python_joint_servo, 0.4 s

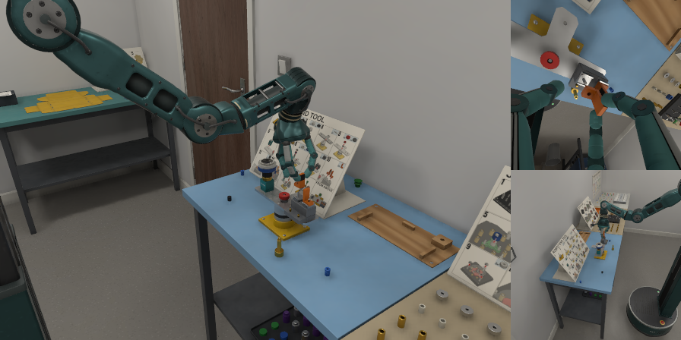R joints 7 43 65 22 -108 89, 597 -74 1057, 2 -32 -95, -1 -95 32, 44, tips 0 -56 152, 15 9 153, -14 8 154. Torso joints 844. Base. Camera -24 -792 1529, 50 75 -44, 83 -56 -2
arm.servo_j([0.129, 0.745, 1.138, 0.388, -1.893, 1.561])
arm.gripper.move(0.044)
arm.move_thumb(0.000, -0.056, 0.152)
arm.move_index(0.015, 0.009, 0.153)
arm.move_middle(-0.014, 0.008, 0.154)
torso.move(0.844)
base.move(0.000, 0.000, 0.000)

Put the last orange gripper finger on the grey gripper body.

arm.servo_j([0.125, 0.750, 1.077, 0.381, -1.831, 1.559])
arm.gripper.move(0.029)
arm.move_index(0.006, 0.003, 0.149)
arm.move_middle(-0.004, 0.002, 0.148)
